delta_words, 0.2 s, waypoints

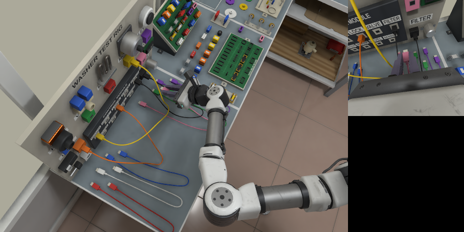R 60 959 510, -72 57 40, 48 0 87, 16. Camera 1095, 8 92 39, 100 -9 0

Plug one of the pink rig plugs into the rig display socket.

R left 11 up 34 away 25 ccw 1 close 16
